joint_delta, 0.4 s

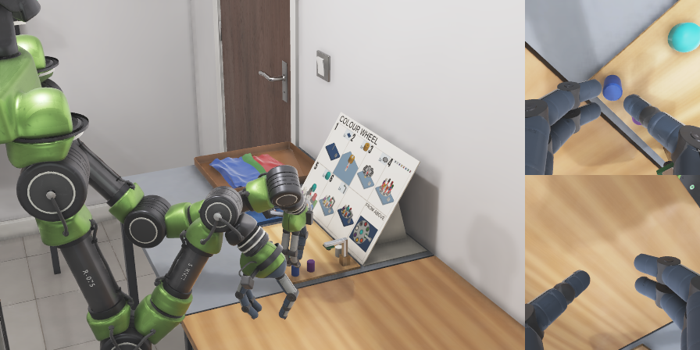R joints 12 8 142 -17 -108 -162, 446 -325 142, 9 1 -100, -77 64 -7, 40, tips 0 -29 145, 12 27 146, -12 28 147. L joints -31 37 78 -39 -100 -118, 633 -26 58, 0 0 -100, 72 70 0, 20, tips 0 19 145, 12 -18 147, -12 -17 147. Torso joints 507. Base. Camera 15 -1468 972, 32 86 -40, 93 -36 -2

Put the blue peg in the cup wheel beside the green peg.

R500500500500500500499t500500500i500499500m500500500 L503500500502500499501t500500500i500501500m500500500 B500500500
